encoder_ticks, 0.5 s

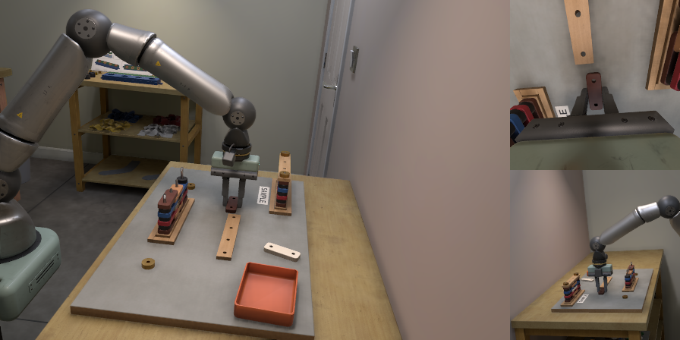R joints 48 32 -36 95 21 61 -90, 180 -513 32, 0 0 -100, 2 100 0, 25. Torso joints 404. Base. Camera -752 -579 501, 93 2 -38, 5 -99 8
2598,2408,1635,3128,2285,2736,1026,25,404,0,0,2048

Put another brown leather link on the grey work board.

2597,2403,1633,3124,2281,2744,1029,37,404,0,0,2048
